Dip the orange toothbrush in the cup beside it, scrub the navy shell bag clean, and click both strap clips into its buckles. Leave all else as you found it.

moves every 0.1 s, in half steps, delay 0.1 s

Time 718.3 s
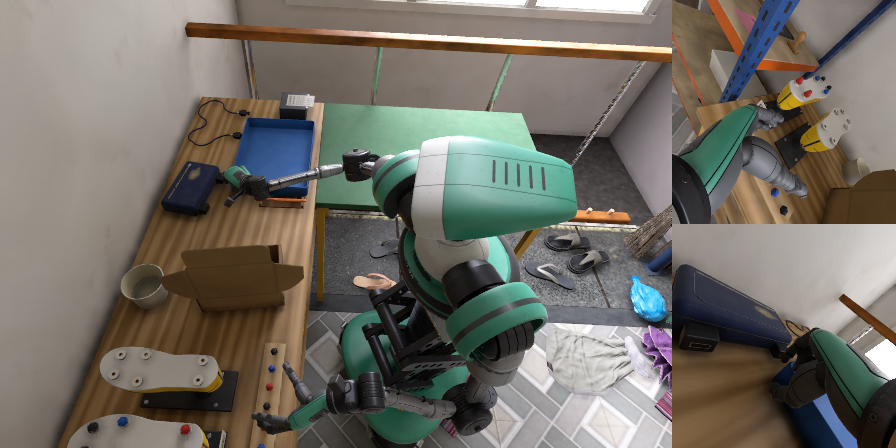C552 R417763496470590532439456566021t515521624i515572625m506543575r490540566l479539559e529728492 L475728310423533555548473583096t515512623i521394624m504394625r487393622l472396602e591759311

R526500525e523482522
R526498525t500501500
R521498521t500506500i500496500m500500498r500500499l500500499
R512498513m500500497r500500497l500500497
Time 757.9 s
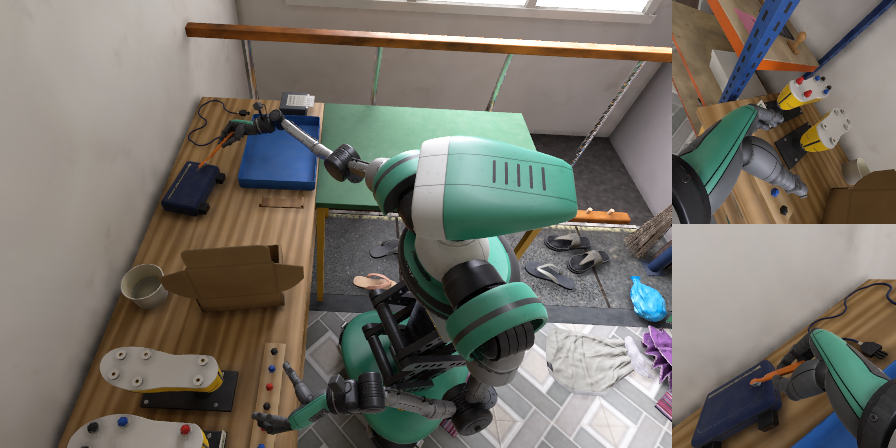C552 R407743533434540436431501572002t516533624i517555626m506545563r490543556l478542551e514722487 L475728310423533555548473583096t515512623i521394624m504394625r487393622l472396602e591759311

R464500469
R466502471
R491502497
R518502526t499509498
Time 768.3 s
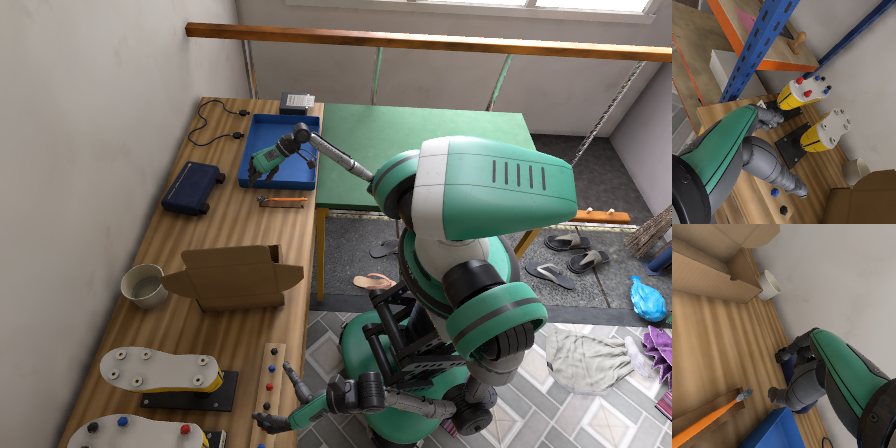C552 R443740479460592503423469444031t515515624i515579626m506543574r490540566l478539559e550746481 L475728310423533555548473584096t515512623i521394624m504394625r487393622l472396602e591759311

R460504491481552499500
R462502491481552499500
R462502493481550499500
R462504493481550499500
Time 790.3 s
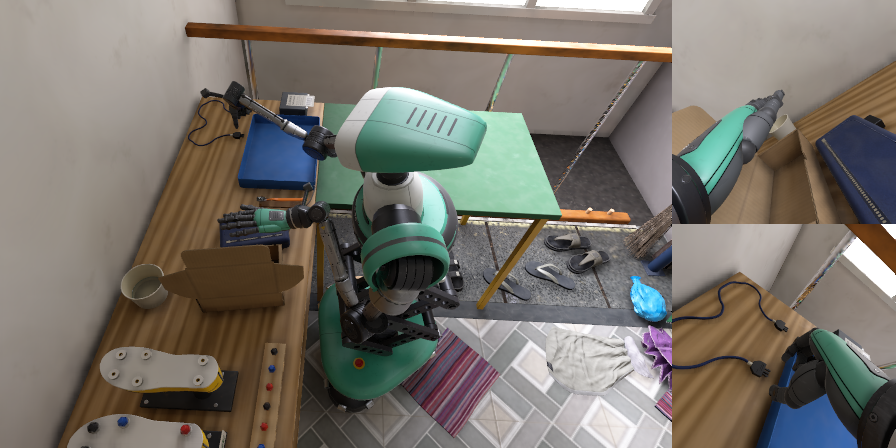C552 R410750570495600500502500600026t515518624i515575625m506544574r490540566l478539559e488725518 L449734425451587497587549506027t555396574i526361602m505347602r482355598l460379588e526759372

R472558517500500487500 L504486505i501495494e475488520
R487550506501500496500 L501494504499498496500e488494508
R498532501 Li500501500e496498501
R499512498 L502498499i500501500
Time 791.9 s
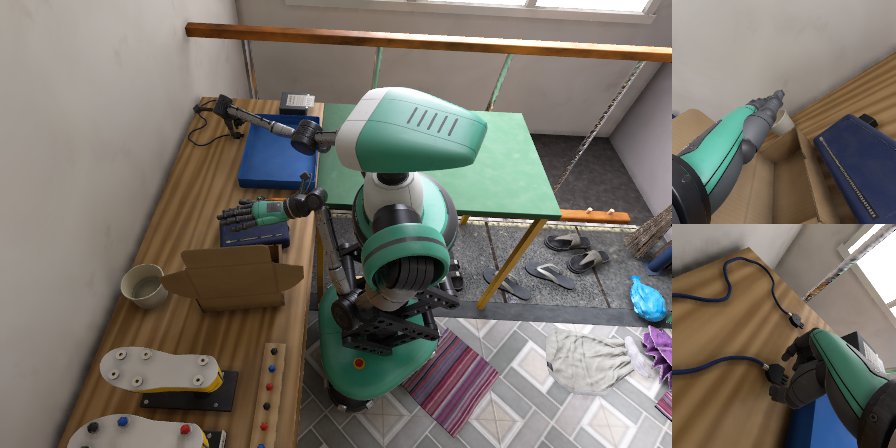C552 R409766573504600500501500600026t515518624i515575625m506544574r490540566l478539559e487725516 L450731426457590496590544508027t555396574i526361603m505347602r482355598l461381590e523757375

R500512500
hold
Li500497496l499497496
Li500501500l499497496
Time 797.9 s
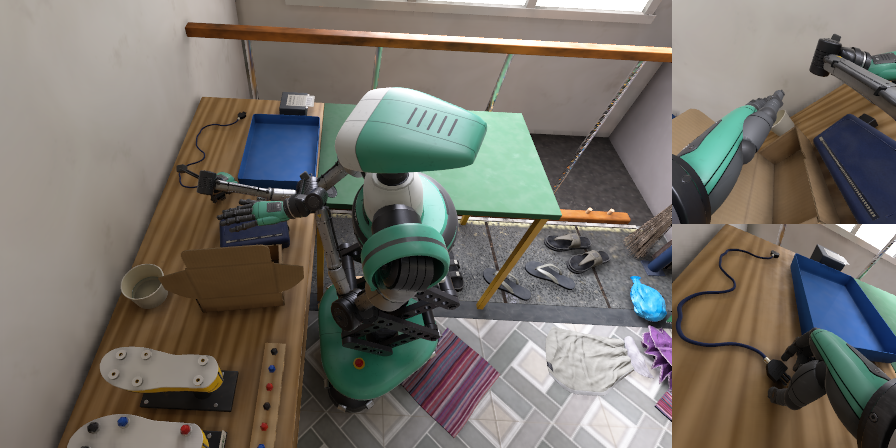C552 R406765490476597509535500594030t515514624i515576626m506544573r490540564l479539558e490745471 L450731426457590496590544508027t555396574i526361602m505347602r482355598l461379588e522757375

R502474512501460502500
R500476515499454504500r500500501e529522541
R500476515499452504500 Li500501500
R502476514499450504500 Li500497496l500501501
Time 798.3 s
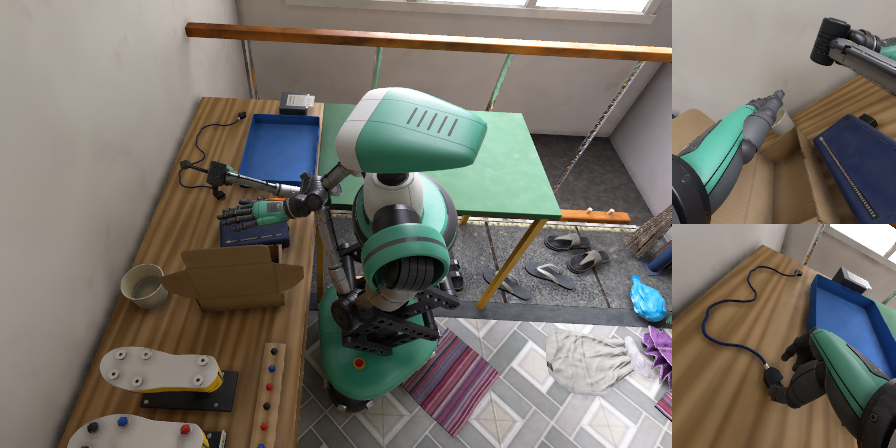C552 R406759492472596501506501600026t515518625i515576626m506543574r490540566l479539559e496749479 L450731426457590496590544508028t555396574i527359600m505347602r482355598l461379588e522757375

R503478516501452502500 Ll500498497
R500478515501454502500e523510549
R500482513499462504500e520506546
R501488510499472502500
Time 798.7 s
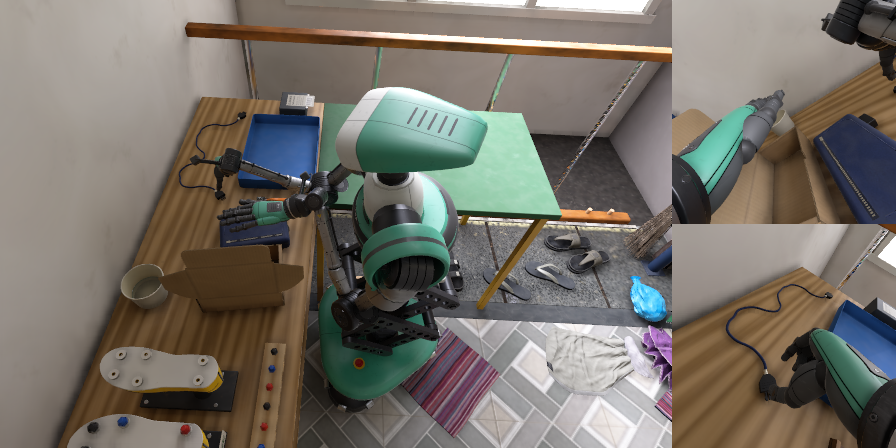C552 R407754495471595491469500595026t515518625i515576626m506543574r490540566l479539559e501752488 L450731426457590496590544508028t555396574i526359600m505347602r482355598l461379588e522757375

R502490506499482502500 Li500501500
Li500497496l499498497
hold
hold
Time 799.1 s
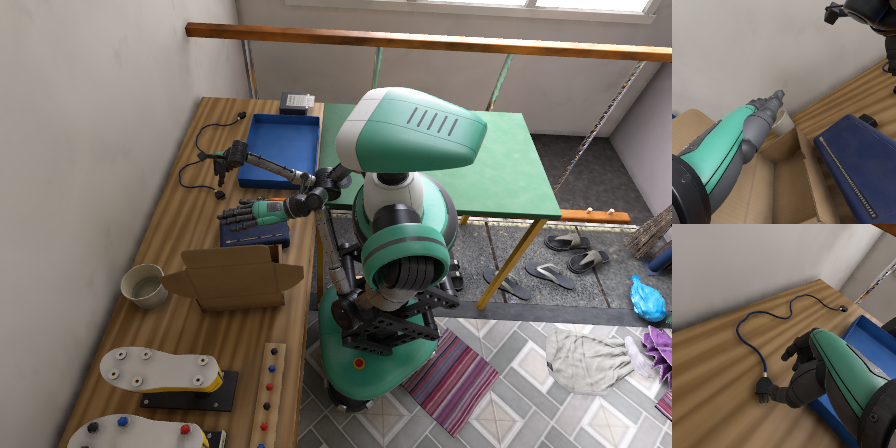C552 R407753496471595488461500592026t515518625i515576626m506543574r490540566l479539559e503752490 L450731426457590496590544508028t555396574i526360602m505347602r482355598l461379588e522757375

R504498505498490499500
R509494510496476499500 Li500501500
R517490516494464502500 Li501498497
R523488520492456502500 Li501497496
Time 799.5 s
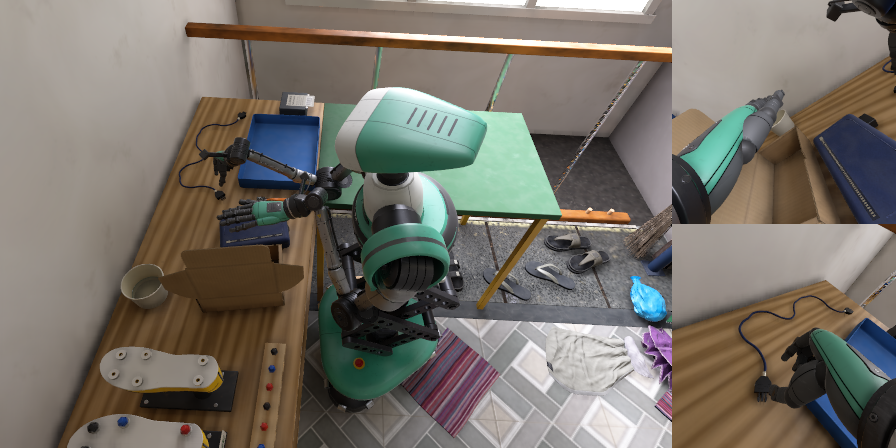C552 R408752497473595483451502587026t515518625i515576626m506543574r490540566l479539559e506753494 L450731426457590496590544508027t555396574i526361602m505347602r482355598l461380588e522757375

R523486522492450500500
R521484523490448501500
R521484521490450503500
R521486521490450503500 Li500497496
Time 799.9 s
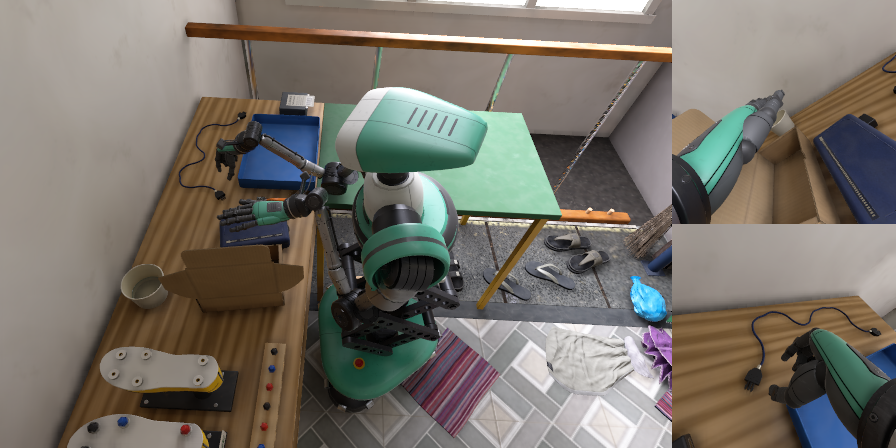C552 R413749501481593469423506563026t515518625i515576626m506543574r490540566l479539559e511753501 L450731426457590496590544508028t555396574i527360601m505347602r482355598l461380588e522757375

R518486518490448503500
R515490514490448503500
R506494507492448500500
R496498499492448500500 L499502502
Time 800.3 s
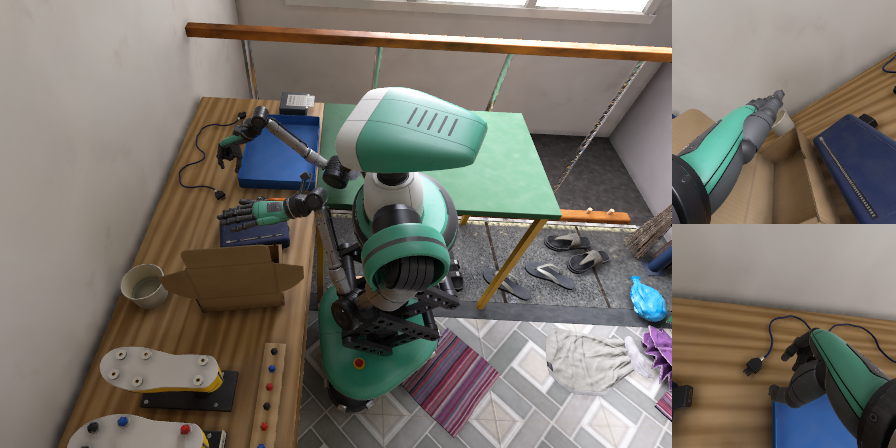C552 R417746504493591458405506529026t515518625i515576626m506543574r490540566l479539559e511750507 L450731426457590496590544508028t555396574i526360601m505347602r482355598l461379588e522757375

R483502491490450503500 L498512515501500498500e489496499
R476506484490450503500 L497526530502498493500e474490497
R471510480492450500500 L492542548500496487500e458482500
R468510476492450500500 L489554562502496485500e447474504
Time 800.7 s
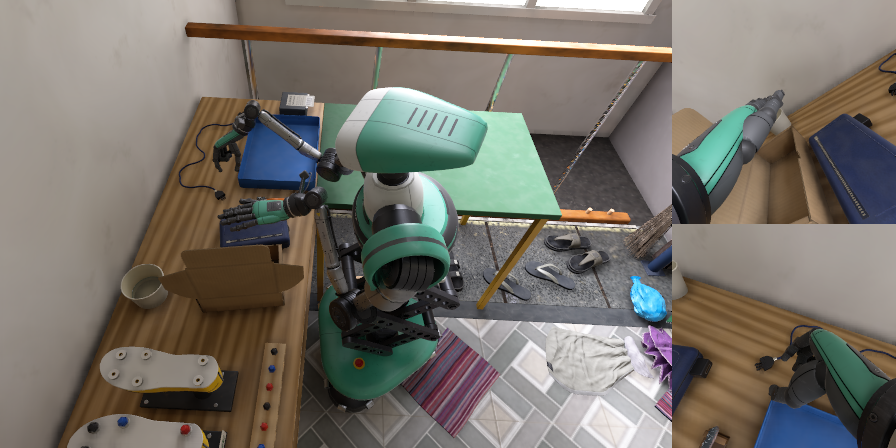C552 R414747501509588453401506491026t515518625i515576626m506543574r490540566l479539559e503745510 L450735430460591496591541509028t555396574i526359601m505347602r482355598l461379588e517755375

R465512475490448503500 L492560569503496482500e444470509
R466512477490448503500 L492562569503496482500e450470515
R466512477492450502500 L493562554502498487500e461474508
R470516476492454502500 L496560537502498491500e470480497
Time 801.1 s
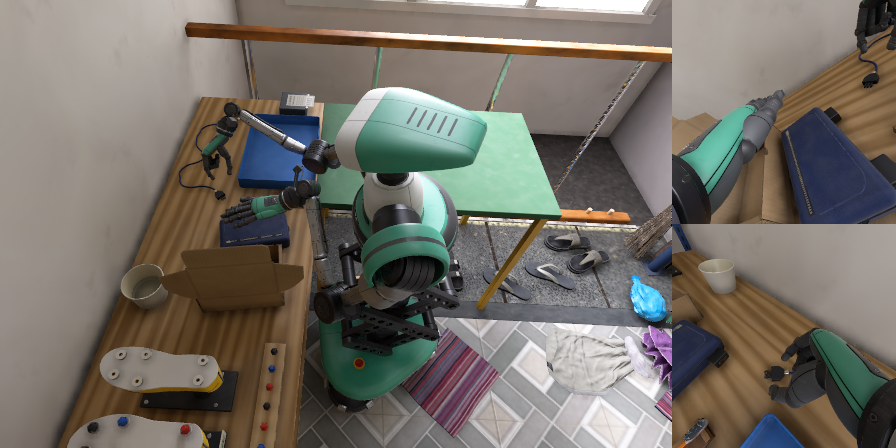C552 R407750496527585455411504454026t515518625i515576626m506543574r490540566l479539559e489734509 L448748445471596496595529513028t555396574i526359601m505347602r482355598l460379588e507749377

R477534480494464502500 L499550517e477484486
R488554487496478501500 L500536506501500498500e482488482
R496556495498490501500 L500520500e490494486
R500544500
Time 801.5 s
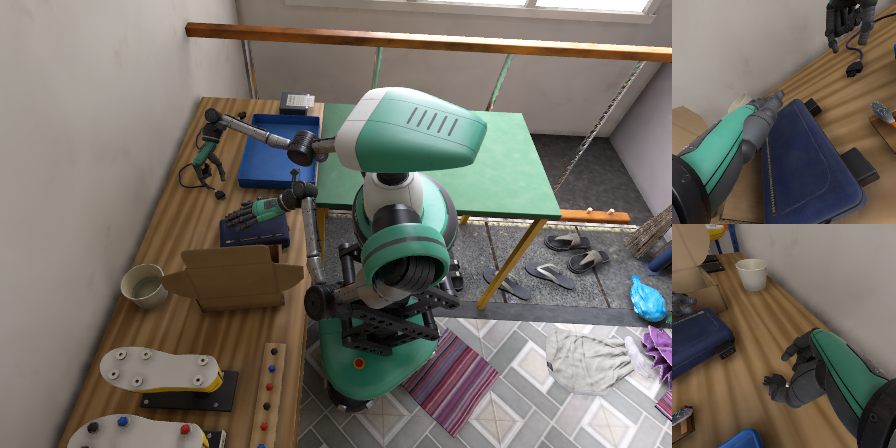C552 R403758493537583458424501435026t515518625i515576626m506543574r490540566l479539559e481727506 L448758448474596496596526514028t555396574i526359601m505347602r482355598l460379588e503746374

R501524502 Li500501500
Li500497496
Ll500501500
hold
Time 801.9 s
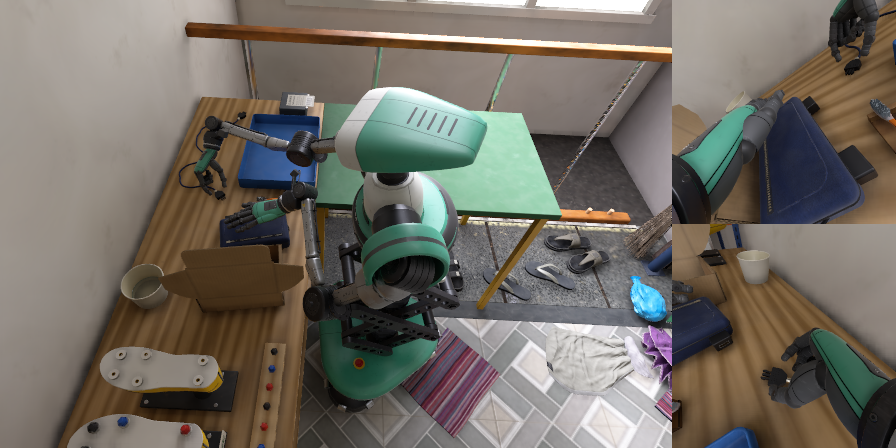C552 R403762493536583459424500434026t515518625i515576626m506543574r490540566l479539559e481727506 L448758448474597497596526514028t555396574i526360601m505347602r482355598l461380588e503746374

Ll500498497
R505506496501494502500 Ll499496495
R508512493501488502500 Li500501500
R510518491500488500500 Li501497496
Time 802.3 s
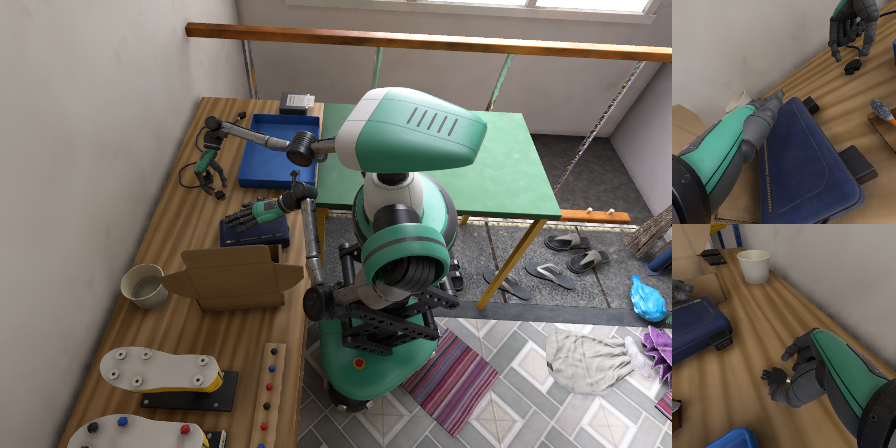C552 R404763492537584460426500432026t515518625i515576626m506543574r490540566l479539559e481727506 L448758448474597497596526514028t555396574i526359601m505347602r482355598l461380589e503746374

R508518493500490500500
R505518496
R502516499
Li500501500
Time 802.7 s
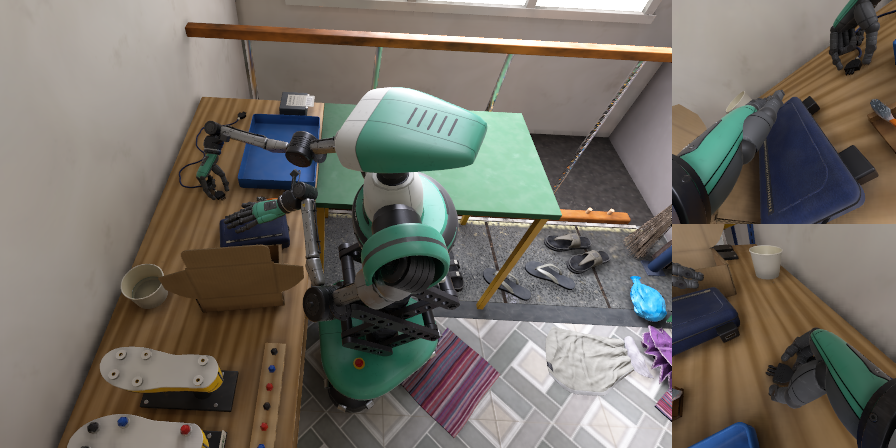C552 R405768491539584462430500428026t515518625i515576626m506543574r490540566l479539559e481727505 L448758448474597497596526514028t555396574i527359600m505347602r482355598l460380589e503746374

Li500497496
Ri499500500
hold
hold
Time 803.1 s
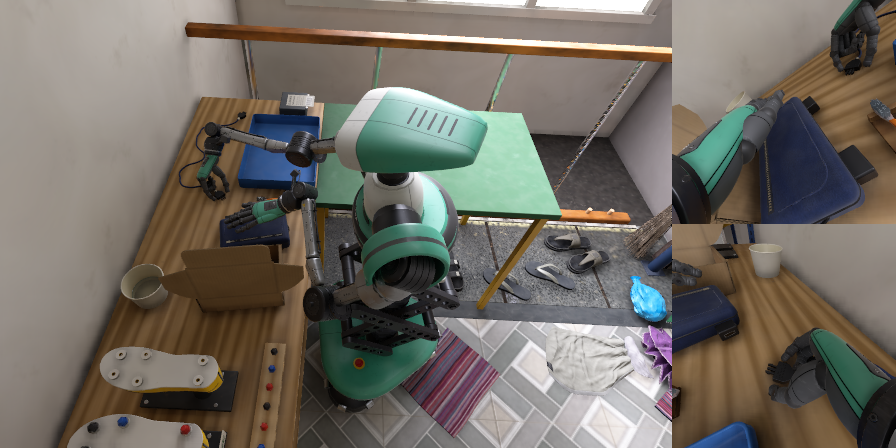C552 R405768491539584462430500428026t515518625i515575626m506543574r490540566l479539559e481727505 L448758448474597497596526514028t555396574i526360601m505347602r482355598l460380588e503746374

R500502500t500505500i500494500
Li500501500
Rt500505500i500494500 Li500497496
Rt500505500i500493500
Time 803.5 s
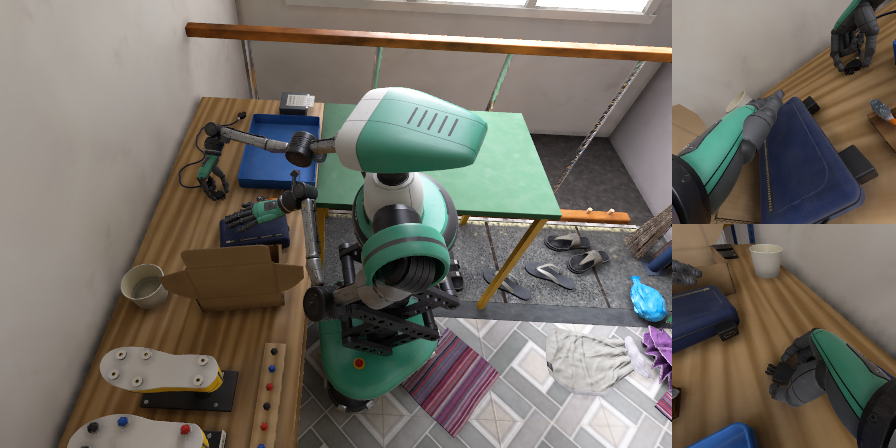C552 R405768491539584462430500428020t516522625i516572626m506543574r490540566l479539559e480726505 L448758448474597497596526514027t555396574i526361602m505347602r482355598l460380588e503746374

Ri499493500
Rt500504500i500492499
Rt500505499i500492498 Li500501500
Rt501516496i502483495m500500498r500500498l500500498 Li501497497
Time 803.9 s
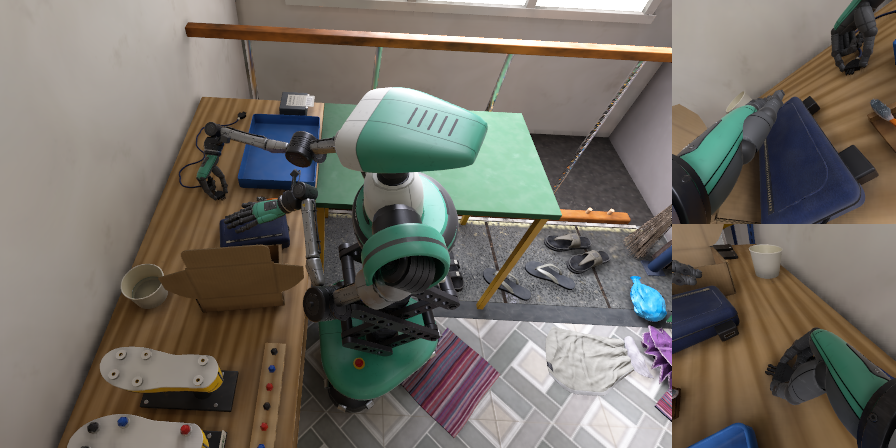C552 R405768491539584462430500428016t516524625i515568626m506543574r490540566l479539559e480726505 L448758448474597497596526514028t555396574i526359600m505347602r482355598l460379588e503746374

Rt502526491i504474490m500500497r500500497
Rt502529490i504472489m500500497l501500497
R502490499t502529490i505471489m500500497r500500497 L501500498500504500500i500500499
R502472499m500500497r500500497l501501497 L502504493501512502500i500500499
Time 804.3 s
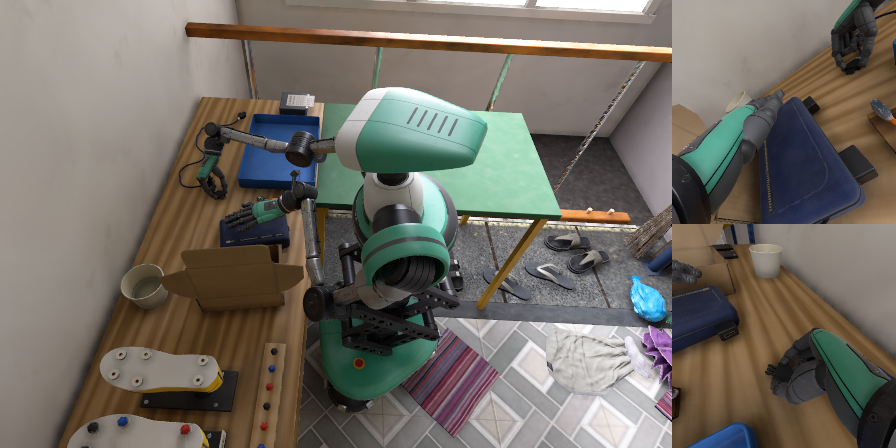C552 R405768491539584462430500428014t516526624i515567625m507543571r490540563l479539557e481727505 L448758448474597497596526513029t555396574i527357598m505347602r482355598l460379588e503746373

R505444496500510500500t502526491i505474491m500500497 L503516491501514502500i500500499
R514418492500524500500t501517495i503482495m500500497r500500497l500500498 L503534491501512502500i500497496
R526420488500536500500t501515496i501484496m500500497l500500498 L503542495501510502500
R531442484500546500500t502517495i501481494m500500497r500501497l500500498 L501540498
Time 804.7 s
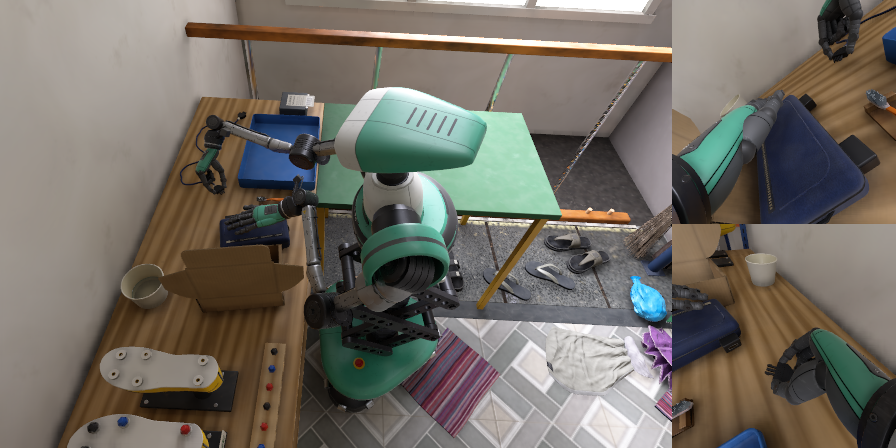C552 R408753490532584457420500440014t515526624i516567626m507544567r490540559l479540554e488735507 L448764447472596500596528504028t555396574i526360601m505347602r482355598l460379588e505748367

R534486481500552500500t502521494i502478493m500500497l500501498 L500534500
R535538479498554501500t502523493i503475491 L500532500
R533568471498544501500t503526492i504473490m500501498r500501499l500501499 L502530499
R527568458499528498500t503528490i505470488l500501499 L502532499i501498497l500501500
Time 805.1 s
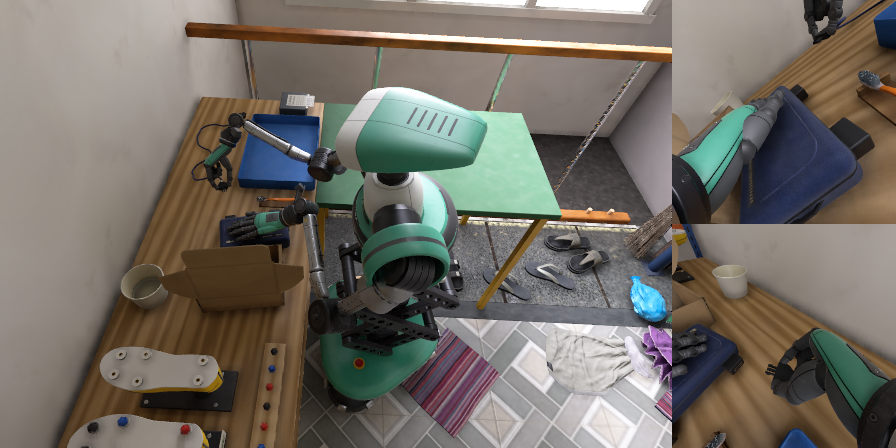C552 R414756486516584448405499470014t515526624i515567626m507544564r490541557l479540552e506750504 L448770447471596500596529503030t555396574i526358598m505346601r482355597l460379588e507750366

R517550453499514498500t503525492i505474491m500501499r499501499 L499536498m500502502e501502498
R510530457t502517495i499482494m500501499r499501499l500501499 L499542498i501501500m500503504l500498497
R503514470t505513497i494486495 L499542498i501503503l500498497
Rt506513497r500501499 L499538498i501504504r500504505
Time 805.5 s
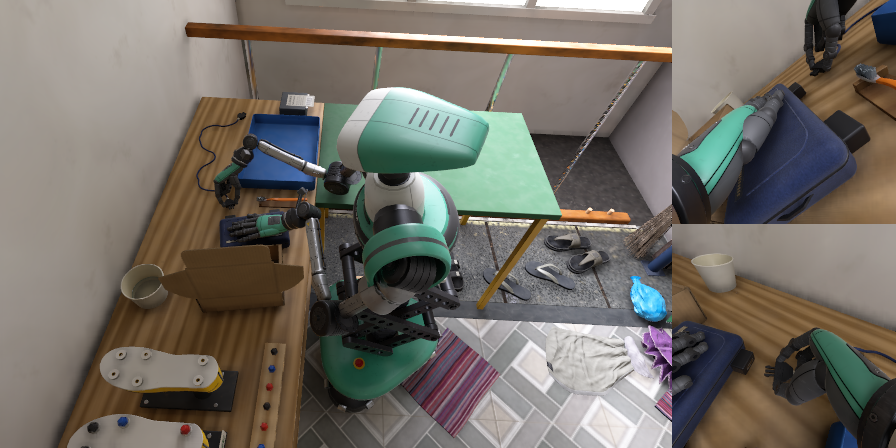C552 R418765476511584447402500479015t513526624i519567626m507545563r490542556l478542551e513755499 L448773447466594500594534503033t555396574i526353593m504342596r482352593l460377585e508750365

R497502497500500500500i500486496 L499532498499500484500t499500500i501505504m500506508r500505506l500503503
Lm500507509l500501500
Li502505504m500509510r500506507l500503503
Lt501500501i502507506m500510512l500501500
